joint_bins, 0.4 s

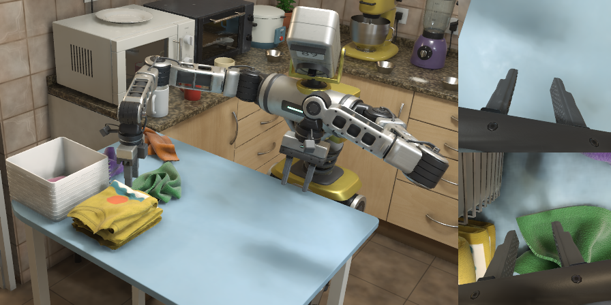R joints 101 55 -103 90 -84 86 96, 480 -315 46, -2 -1 -100, -89 -46 2, 44. L joints 98 48 -70 120 -80 104 91, 375 162 178, 16 -6 -99, 29 -95 11, 44. Torso joints 394. Base. Camera 1507 774 906, -72 -52 -46, -61 79 6

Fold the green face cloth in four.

121 127 126 126 124 121 127 101 128 128 128 128 128 128 128 101 128 128 128 128
